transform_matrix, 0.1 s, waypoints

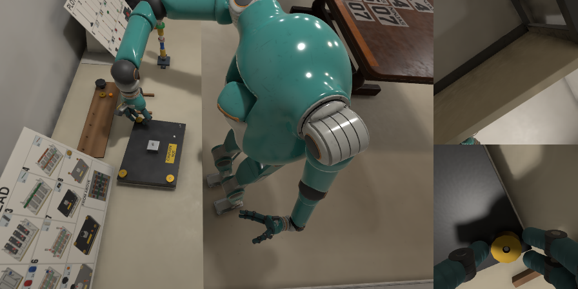R 438 -154 823, 0 -1 -100, 72 -69 1, 29, tips 0 -24 146, 12 23 147, -12 23 147. L 102 323 610, 97 -19 14, 7 81 58, 126, tips 0 75 145, 12 -74 147, -12 -74 147. Base. Camera 380 392 1544, -24 -44 -86, -95 30 12
right matrix: 0.693 0.721 0.002 0.438 0.721 -0.693 -0.006 -0.154 -0.003 0.006 -1.000 0.823; gripper: 0.029; thumb: 0.000 -0.024 0.146; index: 0.012 0.023 0.147; middle: -0.012 0.023 0.147
left matrix: 0.223 0.070 0.972 0.102 0.557 0.809 -0.186 0.323 -0.800 0.583 0.142 0.610; gripper: 0.126; thumb: 0.000 0.075 0.145; index: 0.012 -0.074 0.147; middle: -0.012 -0.074 0.147
base: 0.000 0.000 0.000

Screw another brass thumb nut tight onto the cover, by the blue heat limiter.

right matrix: 0.060 0.998 -0.001 0.438 0.998 -0.060 0.002 -0.154 0.002 -0.001 -1.000 0.824; gripper: 0.028
left matrix: 0.223 0.075 0.972 0.101 0.558 0.808 -0.191 0.323 -0.799 0.585 0.139 0.610
